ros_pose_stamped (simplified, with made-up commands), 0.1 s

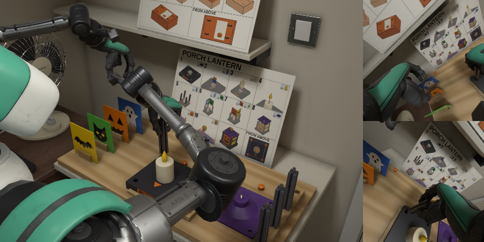R 565 63 994, 2 0 -100, 100 -1 2, 16, tips 15 30 124, 24 60 126, 6 61 125, -10 43 56, -22 42 51. L 574 229 1107, 0 1 -100, -100 2 0, 40, tips 15 -19 124, 24 -74 125, 7 -74 125, -10 -41 66, -21 -39 59. Base. Camera -119 -508 1556, 69 51 -52, 59 -81 0
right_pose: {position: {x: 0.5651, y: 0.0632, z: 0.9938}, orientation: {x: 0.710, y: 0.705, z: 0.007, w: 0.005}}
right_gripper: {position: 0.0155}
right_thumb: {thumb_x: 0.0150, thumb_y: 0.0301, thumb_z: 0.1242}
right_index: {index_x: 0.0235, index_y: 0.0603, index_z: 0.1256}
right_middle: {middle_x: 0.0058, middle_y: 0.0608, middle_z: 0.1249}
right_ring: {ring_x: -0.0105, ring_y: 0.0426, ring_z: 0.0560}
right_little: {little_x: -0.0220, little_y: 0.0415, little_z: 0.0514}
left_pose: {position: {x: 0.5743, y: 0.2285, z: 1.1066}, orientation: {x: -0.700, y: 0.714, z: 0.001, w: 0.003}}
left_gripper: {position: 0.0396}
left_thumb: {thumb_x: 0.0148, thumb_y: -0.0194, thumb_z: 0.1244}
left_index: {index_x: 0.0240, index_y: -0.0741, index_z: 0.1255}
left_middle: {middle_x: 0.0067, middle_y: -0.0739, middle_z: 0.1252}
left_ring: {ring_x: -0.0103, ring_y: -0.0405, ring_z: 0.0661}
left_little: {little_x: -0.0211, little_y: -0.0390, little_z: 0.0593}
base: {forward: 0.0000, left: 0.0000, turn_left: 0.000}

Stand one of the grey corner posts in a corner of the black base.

right_pose: {position: {x: 0.5629, y: 0.0688, z: 0.9886}, orientation: {x: 0.709, y: 0.705, z: 0.008, w: 0.004}}
right_gripper: {position: 0.0009}
right_thumb: {thumb_x: 0.0161, thumb_y: 0.0403, thumb_z: 0.1215}
right_index: {index_x: 0.0225, index_y: 0.0537, index_z: 0.1236}
right_middle: {middle_x: 0.0060, middle_y: 0.0571, middle_z: 0.1233}
right_ring: {ring_x: -0.0102, ring_y: 0.0425, ring_z: 0.0561}
right_little: {little_x: -0.0214, little_y: 0.0411, little_z: 0.0517}
left_pose: {position: {x: 0.5743, y: 0.2275, z: 1.1065}, orientation: {x: -0.700, y: 0.714, z: 0.002, w: 0.003}}
left_gripper: {position: 0.0400}
left_thumb: {thumb_x: 0.0149, thumb_y: -0.0188, thumb_z: 0.1243}
left_index: {index_x: 0.0240, index_y: -0.0748, index_z: 0.1254}
left_middle: {middle_x: 0.0067, middle_y: -0.0740, middle_z: 0.1252}
left_ring: {ring_x: -0.0103, ring_y: -0.0406, ring_z: 0.0662}
left_little: {little_x: -0.0207, little_y: -0.0390, little_z: 0.0592}
base: {forward: 0.0000, left: 0.0001, turn_left: 0.000}
